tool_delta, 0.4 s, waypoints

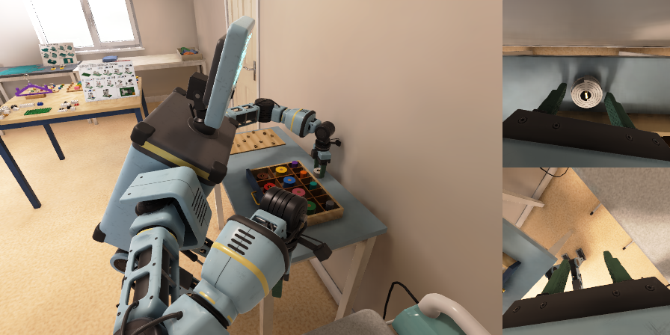R 53 539 365, 0 100 0, -24 0 -97, 63. L 311 699 1043, -1 100 0, 11 0 -99, 71. Base. Camera 720, -1 54 84, 100 2 0

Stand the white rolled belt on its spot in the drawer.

R500500500 L500500506500500500500 B500500500
